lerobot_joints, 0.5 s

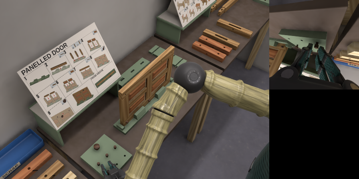R joints 110 -19 60 91 -111 -92 -44, 686 296 63, 74 -36 -57, 43 90 0, 21. Torso joints 562. Camera 285 661 1187, 38 -54 -75, -81 -58 0
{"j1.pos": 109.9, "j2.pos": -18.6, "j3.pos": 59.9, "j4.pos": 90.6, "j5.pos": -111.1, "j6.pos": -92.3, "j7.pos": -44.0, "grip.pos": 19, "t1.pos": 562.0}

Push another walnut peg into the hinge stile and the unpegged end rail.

{"j1.pos": 110.8, "j2.pos": -18.3, "j3.pos": 60.3, "j4.pos": 90.8, "j5.pos": -110.5, "j6.pos": -92.3, "j7.pos": -44.3, "grip.pos": 0, "t1.pos": 562.1}
